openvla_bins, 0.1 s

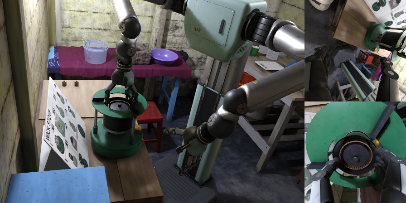R -138 -5 1163, -17 85 50, 95 1 31, 93, tips 0 -50 148, 23 56 147, 0 61 146, -23 57 147. L 85 170 948, -47 44 76, -45 -86 22, 126, tips 0 76 145, 23 -74 146, 0 -74 147, -23 -74 146. Base. Camera 846, 14 -84 -52

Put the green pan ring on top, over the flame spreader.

128 127 128 129 129 127 177 128 128 128 128 128 128 128 128 128 128 128 128 128 128 128 128 128 128 255 128 128 128 128 128 128 128 128 128 128 128 128 128 128 128
